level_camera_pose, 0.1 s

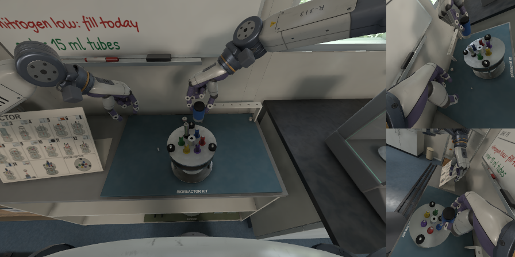R 19 314 348, -9 97 -24, -98 -5 17, 18, tips 15 24 124, 15 70 125, 6 45 63, -10 42 56, -22 42 51. L -216 339 346, 0 100 0, -76 0 -65, 22, tips 15 -21 125, 15 -73 126, 6 -43 74, -10 -40 66, -21 -39 60. Base. Head 0 50. Camera 1434, 0 77 64, 100 0 0
R505578337491597476402495517018t500500500i500500500m500500500r500500500l500500500 L446585336500600500424500435022t500500500i500500500m500500500r500500500l500500500 B500500500 E500500

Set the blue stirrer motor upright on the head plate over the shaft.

R501573333487591462404497527003t505539483i507460481
